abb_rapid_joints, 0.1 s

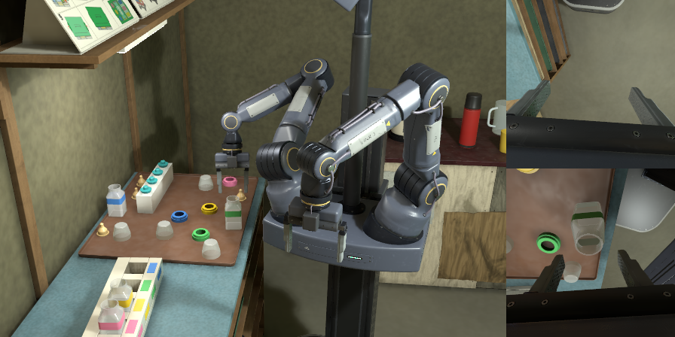R joints 18 -61 -74 132 -49 63 -92, -23 -393 146, 28 11 -95, -39 92 0, 74. L joints -36 34 -6 88 -15 69 38, 444 15 280, 0 0 -100, 0 100 0, 110. Torso joints 562. Base. Camera 1516 303 988, -84 -34 -41, -37 93 -1
T_ROB_R: MoveAbsJ [17.5,-61.3,-73.9,132.2,-48.8,63.2,-92.1], vmax, fine, tool0;
T_ROB_R: g_MoveTo 73.6;
T_ROB_L: MoveAbsJ [-35.8,34.0,-5.7,88.1,-14.9,69.2,37.6], vmax, fine, tool0;
T_ROB_L: g_MoveTo 110.0;
Set_torso [562.1];
Set_base [0.0,0.0,0.0];

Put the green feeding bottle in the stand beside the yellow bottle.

T_ROB_R: MoveAbsJ [17.3,-61.1,-74.9,131.9,-49.6,62.7,-92.2], vmax, fine, tool0;
Set_base [0.0,-0.1,0.0];
